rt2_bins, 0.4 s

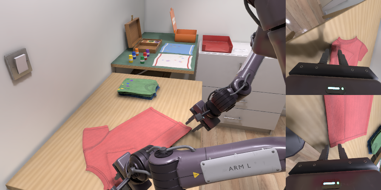R 315 26 33, 53 2 -85, 85 3 53, 30. L 297 415 33, 53 2 -85, 85 4 53, 30. Base. Camera -60 641 595, 64 -58 -51, -67 -74 -1

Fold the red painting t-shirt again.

0 121 128 135 128 128 128 179 121 127 135 129 128 128 179 128 128 128
